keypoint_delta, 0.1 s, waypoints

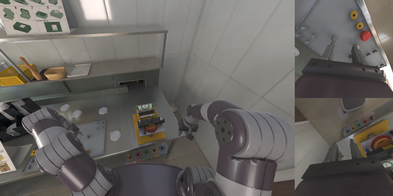R 227 591 290, -1 100 -1, -100 -1 9, 38. L -541 742 335, 1 100 1, -56 2 -83, 52. Base. Camera 883, 0 69 72, 100 0 0

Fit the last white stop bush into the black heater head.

R501500499500500500500500500 L449521479496500498496502498 B500499500
